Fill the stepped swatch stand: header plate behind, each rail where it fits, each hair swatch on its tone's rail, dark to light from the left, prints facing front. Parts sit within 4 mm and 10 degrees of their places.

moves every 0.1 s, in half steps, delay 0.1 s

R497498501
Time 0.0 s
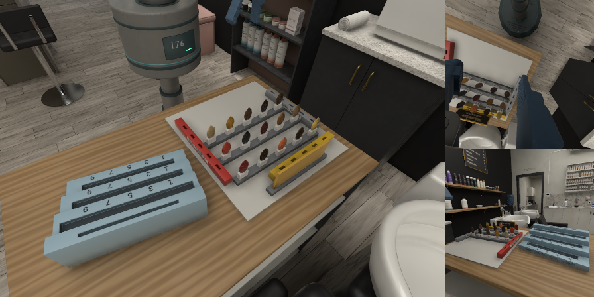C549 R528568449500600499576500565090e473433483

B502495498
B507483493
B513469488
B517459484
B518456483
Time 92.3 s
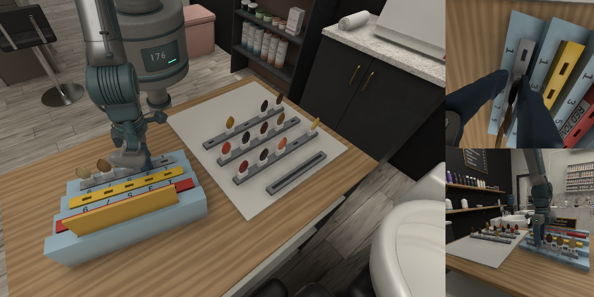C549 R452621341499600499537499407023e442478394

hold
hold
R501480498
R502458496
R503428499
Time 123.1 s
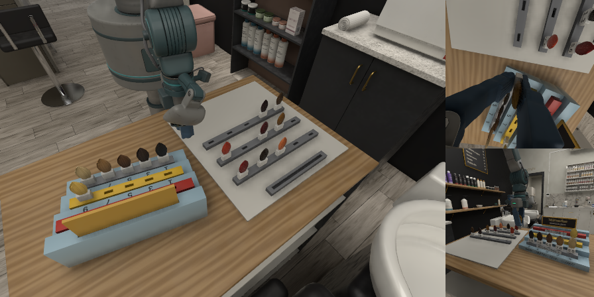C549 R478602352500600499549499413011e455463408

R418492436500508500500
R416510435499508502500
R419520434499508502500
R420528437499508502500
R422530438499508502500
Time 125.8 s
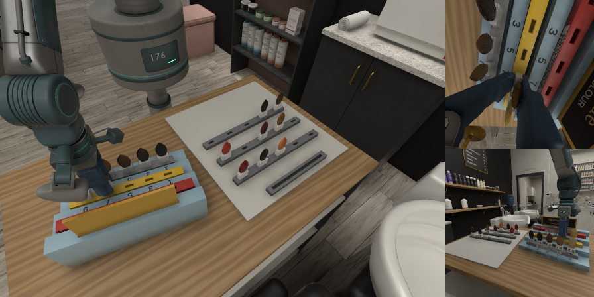C549 R436613318499600499536499407011e431485390

R501508503
R501504503
R501500503
hold
hold
hold
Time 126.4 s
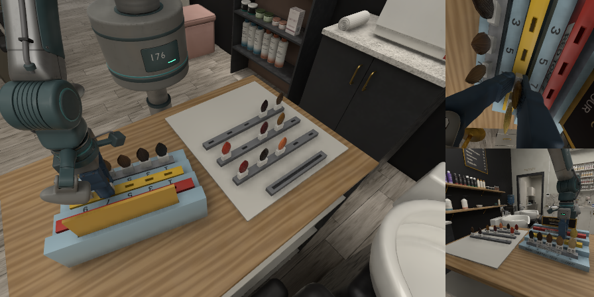C549 R436615318499600499536499407011e432487389

R501496503500500500512
hold
hold
hold
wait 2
R500480500
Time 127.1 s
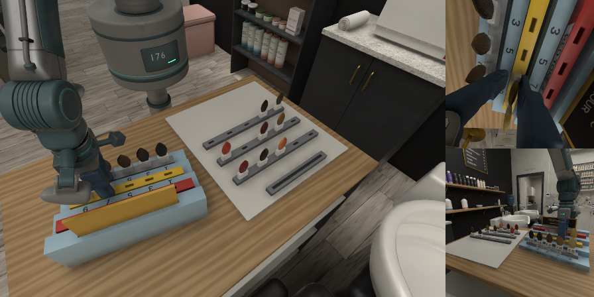C549 R436615318499600499536500407023e432487389

R501458498
R501426498
R503406503
R515402511500498500500
R532418522
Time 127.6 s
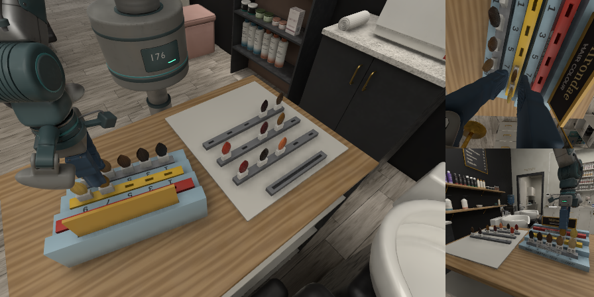C549 R436599317499600499537499407023e431479393

R558448537502496501500
R581476551502494501500
R593496558500494500500
R593506558500496500500
R591512557501496498500
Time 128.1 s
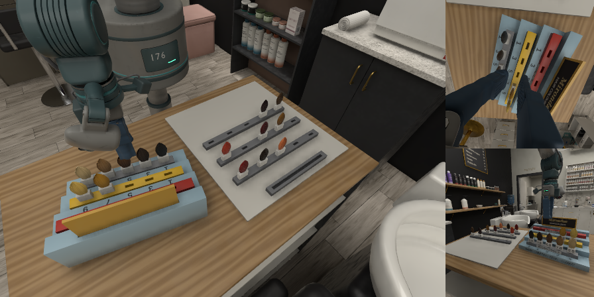C549 R455590328499600499541499409023e440467401

R591514557501494498500
R591514557501494498500
R594514556500494500500
R594512556500494500500
R594512556501494498500
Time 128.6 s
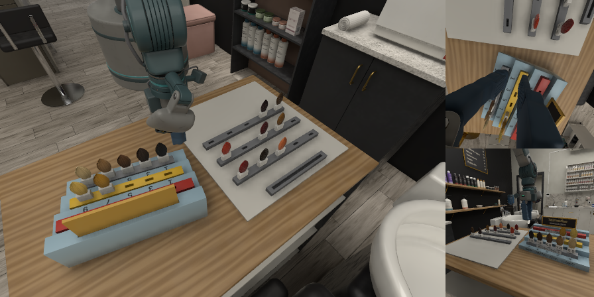C549 R480595343499600499545499411023e454464407

R592514555501494498500
R592514555500494500500
R592514555500494500500
R592514555501494498500
R592514555501494498500
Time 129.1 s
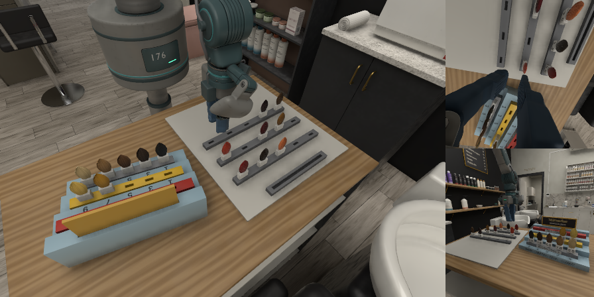C549 R505599357499600499550499413023e469466413

R593512553
R593512553501496498500
R590514554501494498500
R590514554501494498500
R590514554501494498500
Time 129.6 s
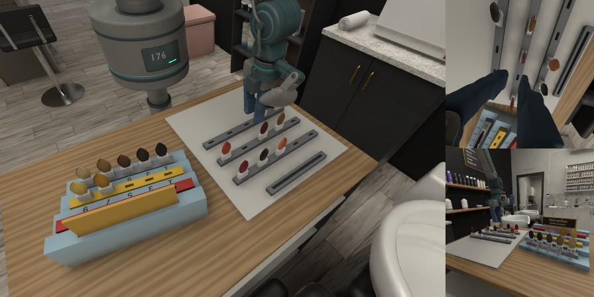C549 R530604372499600499554500416023e483470420

R587514551499494497500
R581512546499494497500
R559508535
R534504523
R513500510
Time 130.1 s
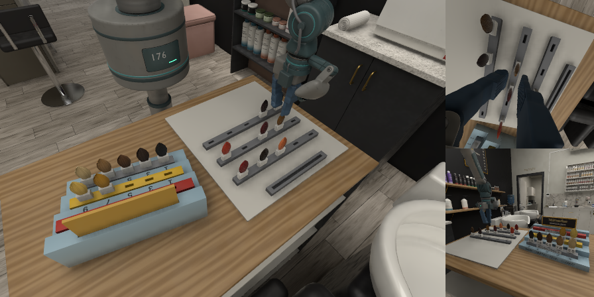C549 R551607384500600499557499418023e496477427

hold
hold
R497496501
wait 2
R496496500
R494496500
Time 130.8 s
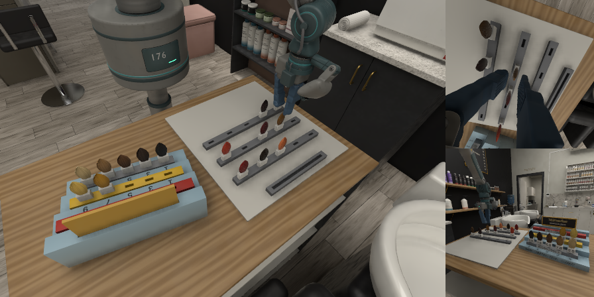C549 R552607384500600499557499418023e497478427

hold
hold
hold
R497510501
R497524503
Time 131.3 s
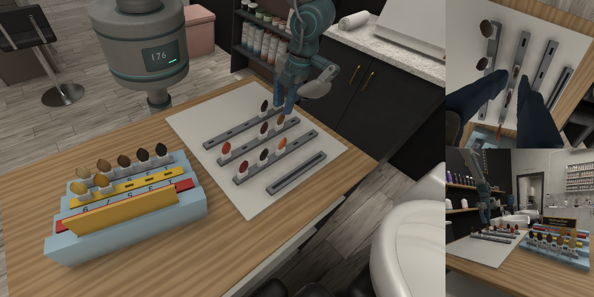C549 R552607384501600499557499418023e496477427

R497542503
R497552501
R497560501
R497558501500500500500
R497546501
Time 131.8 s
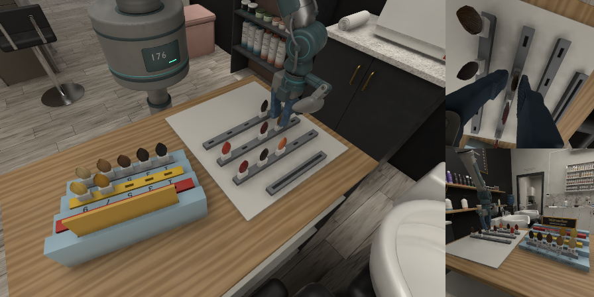C549 R552621384500600499557499418023e500486425

R496530500
R494512504
R493502506
hold
hold
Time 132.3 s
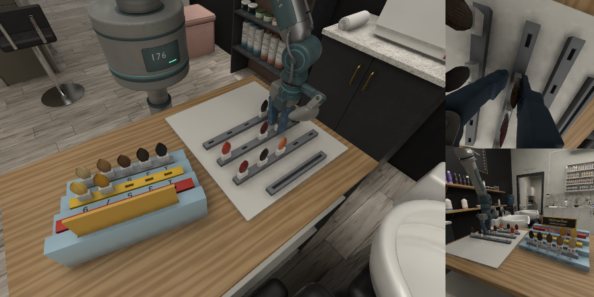C549 R551627385500600499557499418023e501491424

hold
R497496501500500500486
hold
hold
hold
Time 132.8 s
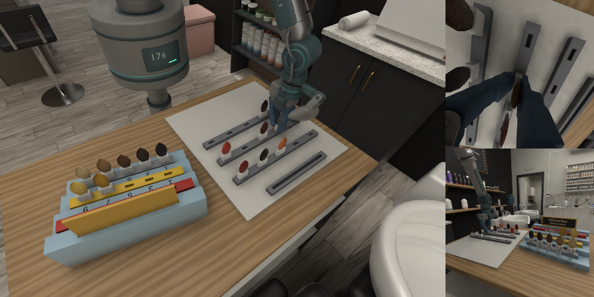C549 R551627385500600499557499418011e501491424

R498498499500500500497
hold
hold
hold
R497478501
R496456500
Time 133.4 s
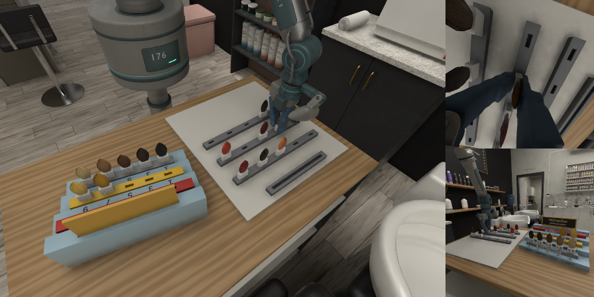C549 R551627385500600499557499418011e502491424

R494426498
R487412495
R461422480500502500500
R432446461500504500500
R411472448502506501500
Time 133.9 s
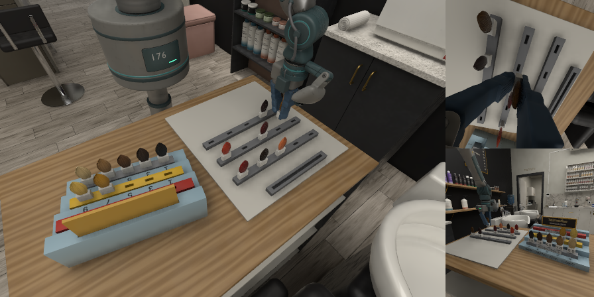C549 R548610383500600498557498418011e495478426

R404490443502506501500
R402498444500506500500
R402498444499506502500
R402496444499506502500
R402498444499506502500
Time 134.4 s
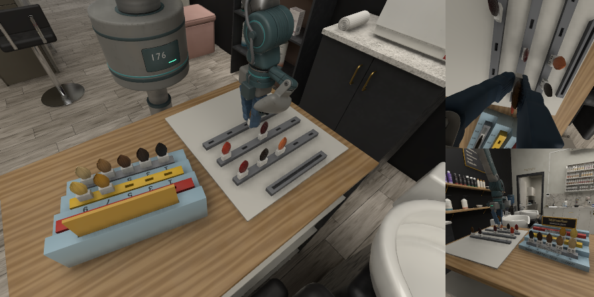C549 R523607368500600499552499415011e481472417

R402498444500508500500
R404498445500508500500
R404498445499506502500
R404500445499506502500
R404500445499506502500
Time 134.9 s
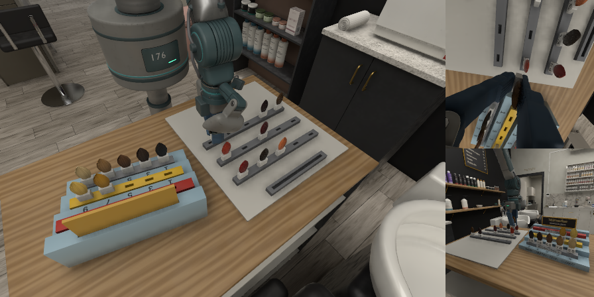C549 R497607352500600500547499412011e467471407

R404500445499506502500
R404500445499506502500
R405502446499506502500
R405502446497506501500
R405502446497506501500
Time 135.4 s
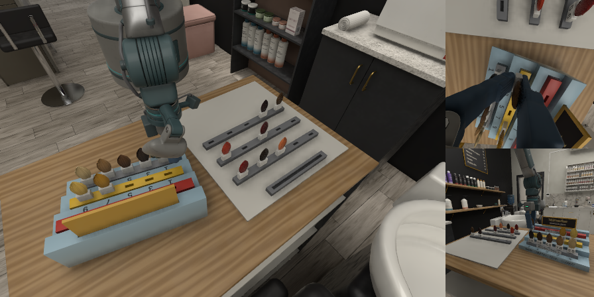C549 R471608336500600500542500409011e452474399

R408502449500506500500
R416504452500506500500
R440506467
R466508484497502501500
R487504495
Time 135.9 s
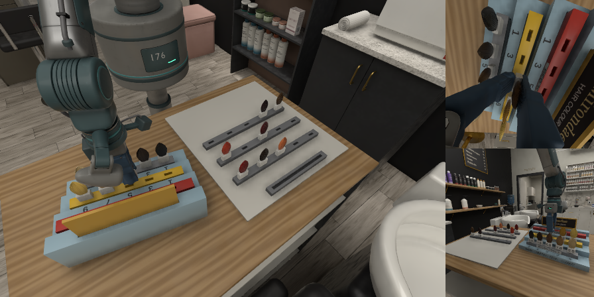C549 R449610323500600500537500407011e439481392

hold
R501498503499500502500
hold
hold
hold
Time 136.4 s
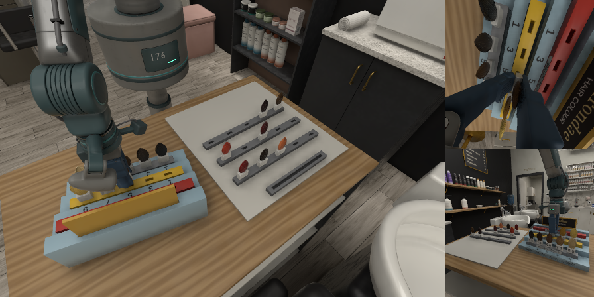C549 R447611322499600499537500407011e438482392

hold
R500496504
R502496505
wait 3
R500498504
R500502504
R498506504
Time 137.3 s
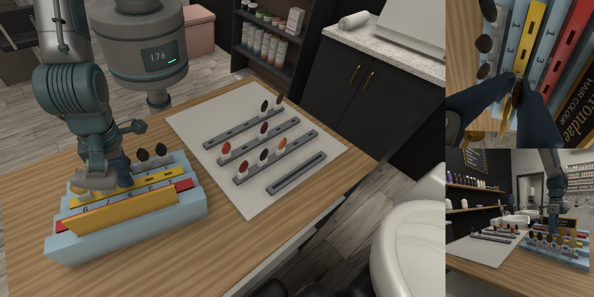C549 R447611322499600499537500407011e438482392

R498508504
R499508502
R501508503
R501508503
R501506503
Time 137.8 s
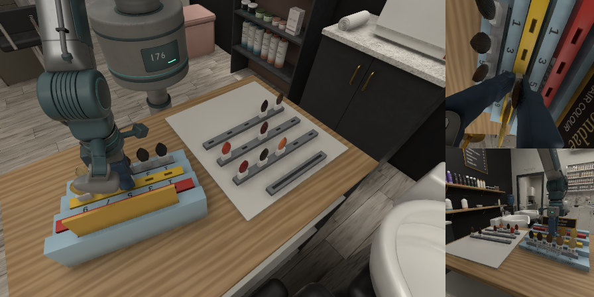C549 R447614322499600499537500407011e438484391

R501504503
hold
hold
R501498503500500500512
hold
hold
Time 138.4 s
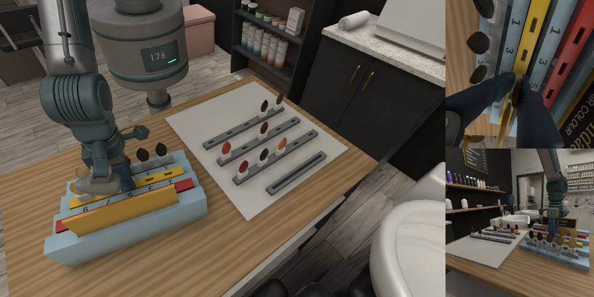C549 R447615322499600499537500407011e438485391

hold
hold
hold
R500480500
R502456496
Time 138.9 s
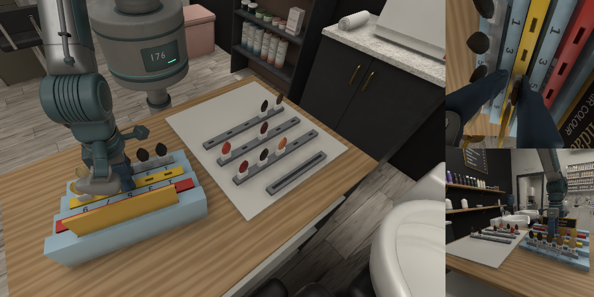C549 R447615322499600499537500407023e438485391

R503422499
R505400504
R517402516
R533420531500498500500
R557452551500496500500
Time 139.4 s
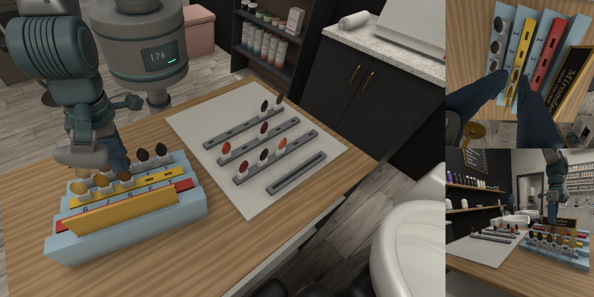C549 R450594323499600499537499407023e438472397

R576480568502496501500
R585500576502494501500
R586508574500494500500
R584512574501494498500
R584514574
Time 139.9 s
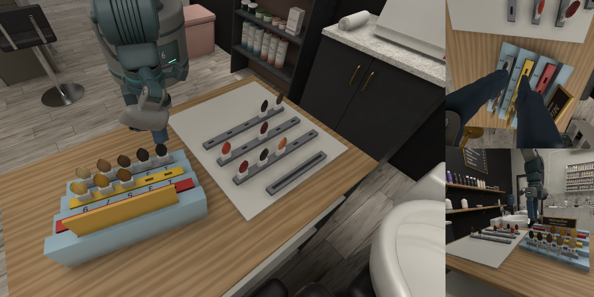C549 R470592341499600499542499409023e448462407

R584514574500496500500
R587512573500494500500
R587512573501494498500
R585512572503494499500
R585514572501494498500
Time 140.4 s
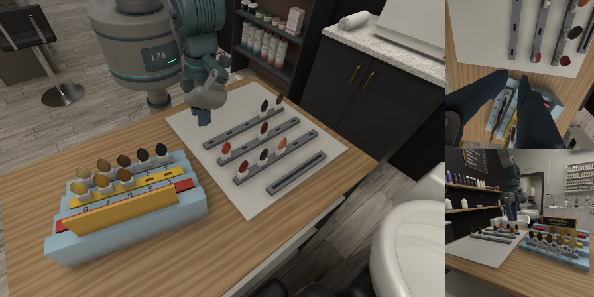C549 R493596360499600499546499411023e462460415

R587514573501494498500
R584514574500494500500
R585512572
R585514572501496498500
R586514570501494498500
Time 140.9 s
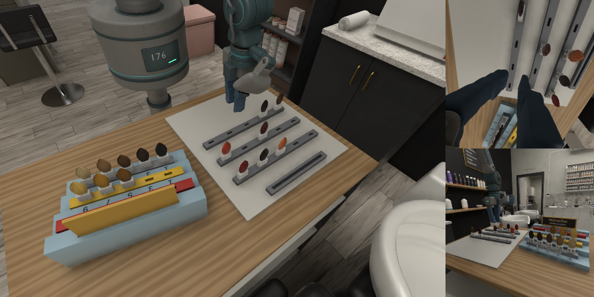C549 R517600379499600498550499413023e477461423

R584514569501494498500
R583512571501494498500
R583514571501494498500
R584512569501494498500
R580512568
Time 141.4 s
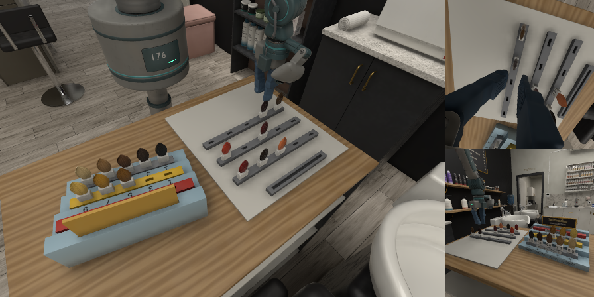C549 R540604398499600498555499416023e491465433

R574512563501496498500
R555508546501496498500
R534504529
R514500514501498498500
hold
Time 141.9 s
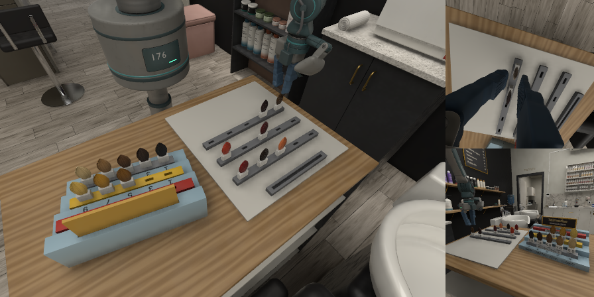C549 R555607411500600499557499418023e501471441

hold
hold
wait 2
R494496498
R493496497
R494498498
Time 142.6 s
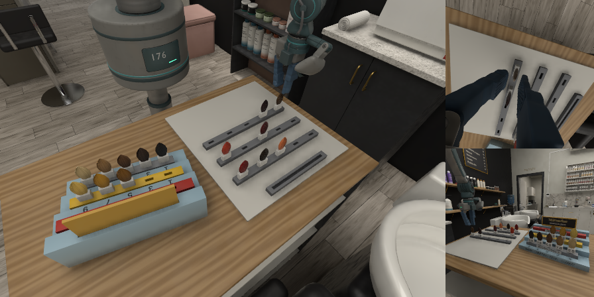C549 R555607411500600499558499418023e501471441

hold
hold
hold
R497508501
R496522500
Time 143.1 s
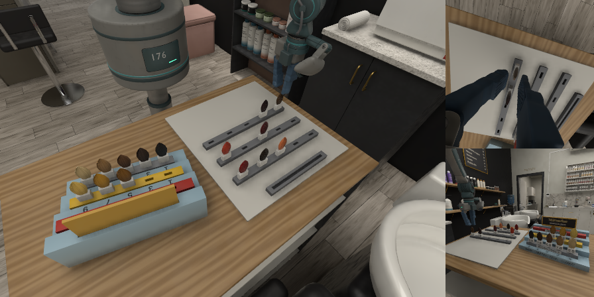C549 R555608411500600499558499418023e501471441

R496540500
R497552501
R497560503
R497558501
R497546501
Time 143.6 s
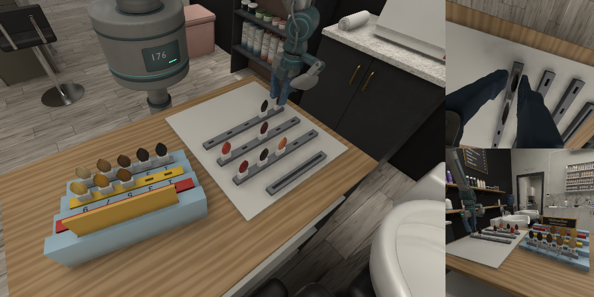C549 R555621411500600499558499418023e505479439

R496530500
R494512504
R494500504
hold
R497498501
